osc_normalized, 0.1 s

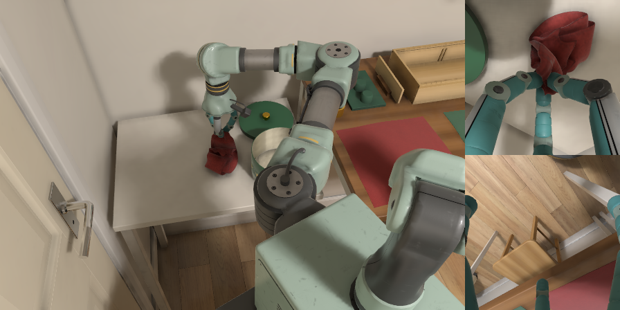R 378 59 154, 0 0 -100, 0 100 0, 142, tips 0 -82 147, 71 41 147, -71 41 147. L 136 636 96, 0 0 -100, -62 -78 0, 4, tips 0 12 146, 8 -3 147, -8 -3 147. Base. Camera -197 -73 884, 30 58 -75, 87 -50 -4

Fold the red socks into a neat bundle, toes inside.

[0.000, 0.000, 0.000, 0.000, 0.000, 0.000, -1.00, 0.000, 0.000, 0.000, 0.000, 0.000, 0.000, 0.000, 0.000, 0.000, -0.026, -0.033, -0.006, -0.003, 0.004, -0.007, 0.94, 0.000, 0.000, 0.000, 0.000, 0.000, 0.000, 0.000, 0.000, 0.000, 0.000, 0.000, 0.000]
